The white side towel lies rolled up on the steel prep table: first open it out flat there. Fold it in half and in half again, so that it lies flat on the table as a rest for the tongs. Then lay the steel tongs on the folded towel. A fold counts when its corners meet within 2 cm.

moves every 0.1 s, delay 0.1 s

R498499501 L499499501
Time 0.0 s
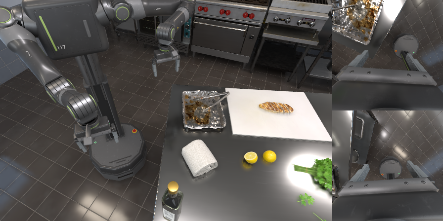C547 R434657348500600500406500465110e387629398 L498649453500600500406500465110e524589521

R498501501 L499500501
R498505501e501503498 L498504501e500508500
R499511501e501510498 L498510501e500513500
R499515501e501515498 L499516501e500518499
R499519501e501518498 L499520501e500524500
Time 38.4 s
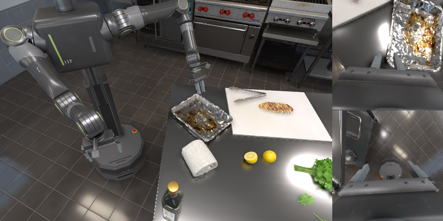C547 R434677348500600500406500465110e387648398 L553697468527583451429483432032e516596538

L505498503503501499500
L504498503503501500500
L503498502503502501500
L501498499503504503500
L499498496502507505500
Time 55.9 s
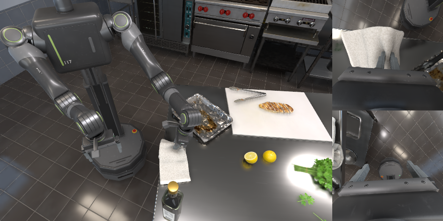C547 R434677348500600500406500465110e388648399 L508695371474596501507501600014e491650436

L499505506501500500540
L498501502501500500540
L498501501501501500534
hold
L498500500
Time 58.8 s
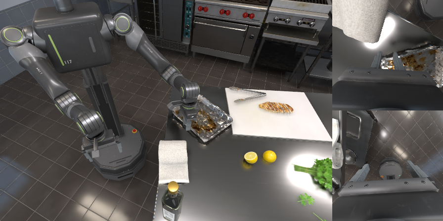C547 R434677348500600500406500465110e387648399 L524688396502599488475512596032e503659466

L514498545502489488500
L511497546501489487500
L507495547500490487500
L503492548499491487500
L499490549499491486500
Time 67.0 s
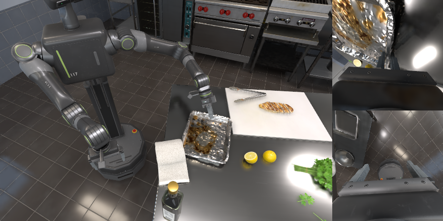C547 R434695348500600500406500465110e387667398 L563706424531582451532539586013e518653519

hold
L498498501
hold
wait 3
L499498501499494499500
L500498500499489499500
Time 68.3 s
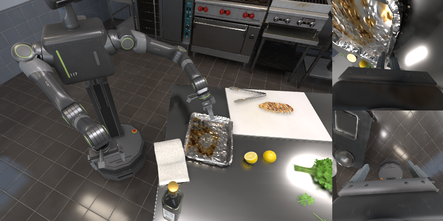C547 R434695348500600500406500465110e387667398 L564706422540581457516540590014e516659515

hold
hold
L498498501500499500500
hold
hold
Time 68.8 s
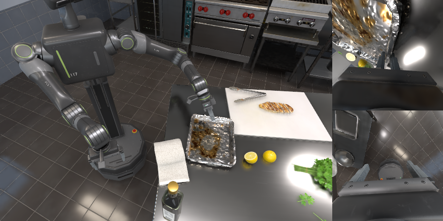C547 R434695348500600500406500465110e387667398 L564706421541581458513540591014e516660513

hold
L499499494500497501500
L500499487500495501500
L499499484500495500500
L499499484500496500500
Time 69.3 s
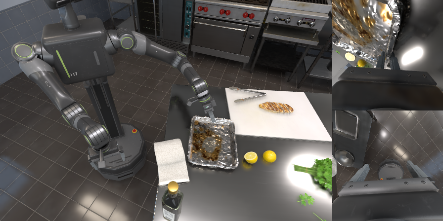C547 R434695349500600500406500465110e387667398 L564706417542582461509539591014e515663509

L498499482499496500500
L497498478
L497498473
L496498469
L496498468
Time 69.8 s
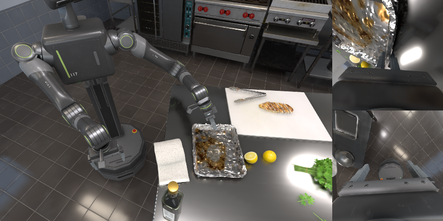C547 R434695349500600500406500465110e387667398 L564706404544582462505540592013e513671495

L496498468500500500508
L496498468
L495498468500501499500
L495498469
L495497471
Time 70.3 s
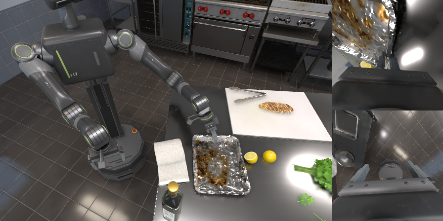C547 R434695348500600500406500465110e387667399 L562706386544582462505539592013e508675474

L496497482
hold
hold
hold
hold
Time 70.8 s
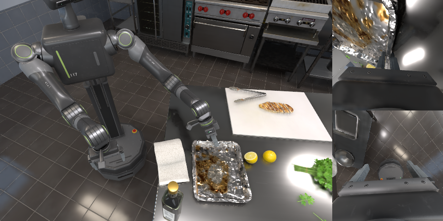C547 R434695348500600500406500465110e387667399 L561706379544582462506540592013e505675465

hold
L497498487
L495498474
L494498468
L494498468499501500500
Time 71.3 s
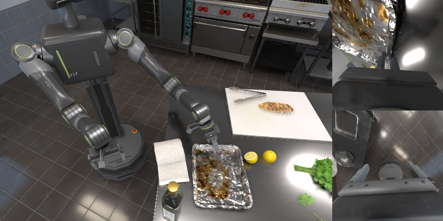C547 R434695349500600500406500465110e387667399 L561706372544582462505539592013e504674459

L494497469
L494497471
L493497472498501499500
L493497473497500499500
L494498475496500499500
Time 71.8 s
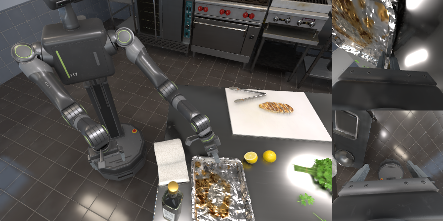C547 R434695348500600500406500465110e387667399 L558706355543581460507541591013e499668443

L494498475495500499500
L495498476495499499500
L494497475495499499500
L494497475495499499500
L494497478496500499500
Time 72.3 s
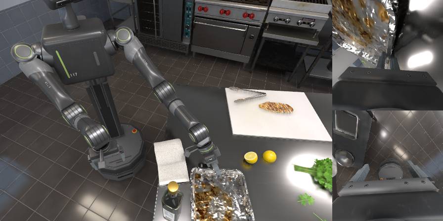C547 R434695348500600500406500465110e388667399 L556706340545577454506548587013e494660430

L495497489
L496497498499500500500
hold
hold
hold
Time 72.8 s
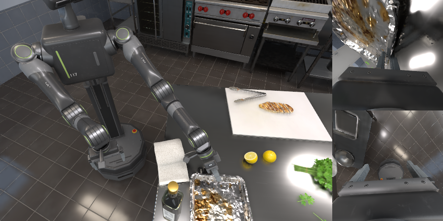C547 R434695348500600500406500465110e388667399 L556706335545575452506551586013e492652423

R498499501
L497497504500500500519
hold
hold
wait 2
L497500504
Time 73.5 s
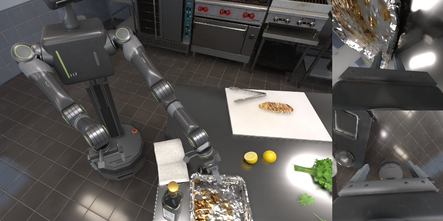C547 R434695348500600500406500465110e388667399 L556706335545575452506551586032e492653423

L495496506
L491489511
L488482514
L487480513
L487480512
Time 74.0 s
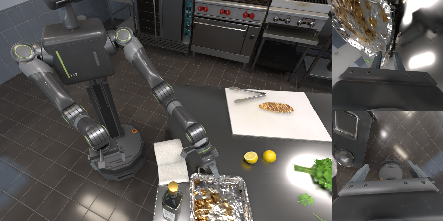C547 R434695348500600500406500465110e388667399 L552701339545575452506551586033e493661430

L488481512
L491485510
L495492505
hold
hold
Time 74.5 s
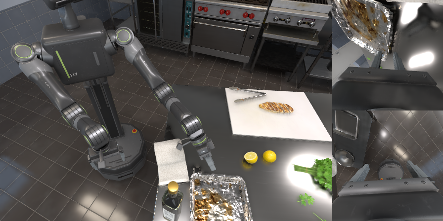C547 R434695348500600500406500465110e388667399 L548694343545575452506551586033e494667435

hold
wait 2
R499494501e500492497 L498494501e499493497
R499487501e500484497 L498486501e499485497
R498479501e500478497 L498478502e499479497
R498474502e500476496 L498473502e500476497
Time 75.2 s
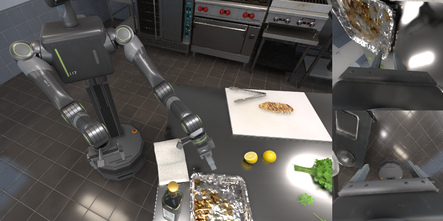C547 R434691348500600500406500465110e388664399 L548690343545575452506551586033e493664435

R498476501e500476496 L499475502e500477496
R498480501e500477496 L499479501e499477496
R498481501e500477497 L499481500e499478496
R499481501e500478497 L498480500e499478496
R499485501e499480498 L498484501e498480497
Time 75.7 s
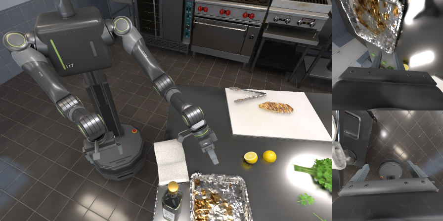C547 R434679348500600500406500465110e388653398 L548678343545575452506551586033e494653435

R498492501e499485499 L498492502e498486498
L498498502
hold
hold
hold
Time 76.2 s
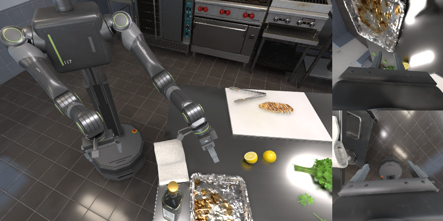C547 R434677348500600500406500465110e387648399 L548676343545575452506551586033e493648435

L492498500499494504512
L486500500499487509500
L483502499500485510500
L483502499500486510500
L483501499499486511500
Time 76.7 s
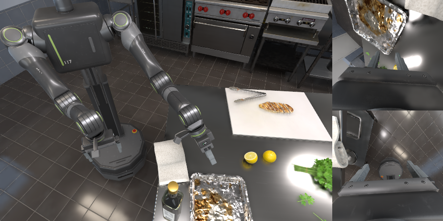C547 R434676348500600500406500465110e387648399 L543677342543581460485551585045e491646432

L484502500499485511500
L483501499500486510500
L482502499500486510500
L483501499499486511500
L483502499499486511500
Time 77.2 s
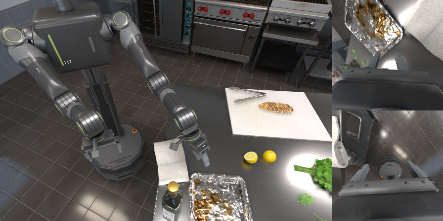C547 R434676348500600500406500465110e388648399 L534679341536588470452545575045e488642426

L483502499500486510500
L483503499500486511500
L484503499499485511500
L483504500499485510500
L483504500499486510500
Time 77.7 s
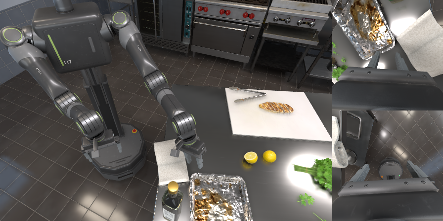C547 R434676348500600500406500465110e388648399 L526681339524594477425533557045e485637421

L483505499498486510500
L481506498496485509500
L480507498495485508500
L481509499495485507500
L482510499495485507500
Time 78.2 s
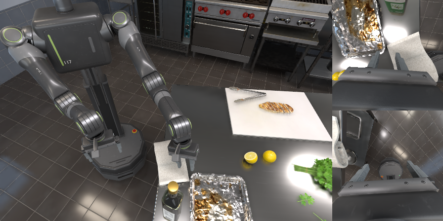C547 R434676348500600500406500465110e388648399 L517685338514596476408521532045e483637419

L482511498495485508500
L483511498495485508500
L483511499495485507500
L482511499494485507500
L482512499494485507500
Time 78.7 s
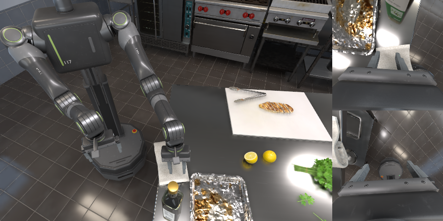C547 R434676348500600500406500465110e388648399 L508692336508595470400509501045e480644422

L485511499495486507500
L490506499497491504500
hold
L498498501500500500500
L499498502
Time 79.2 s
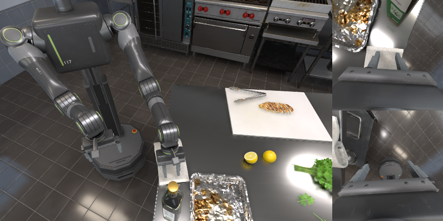C547 R434676348500600500406500465110e388648399 L503696335506594466401501484045e477649424

L500500501
L502510498499499500500
L503519495499498500500
L502520496499498500500
L501515497
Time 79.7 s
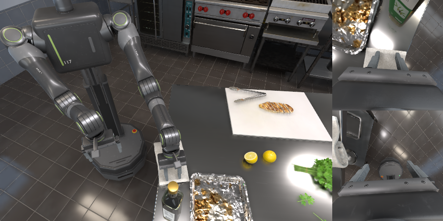C547 R434676348500600500406500465110e388648399 L505702333506594465402500482045e477647422

L499513500
L498510501
L498507502
hold
hold
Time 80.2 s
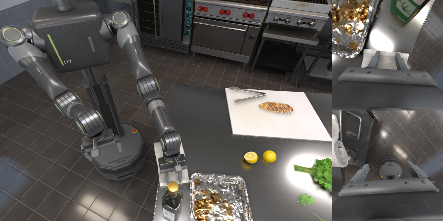C547 R434676349500600500406500465110e388648399 L505707332507593464402500482044e476643419

hold
hold
L498505504
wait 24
L498505504501500500490
L498505504501500500490
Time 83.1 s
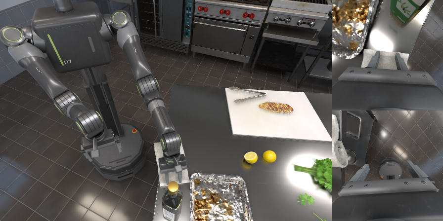C547 R434676349500600500406500465110e388648399 L505707331506593464402500482044e476642419

L498505504501500499490
L498505504501499499490
L499505505501499500490
L499505505501500500490
L499505504501500499490
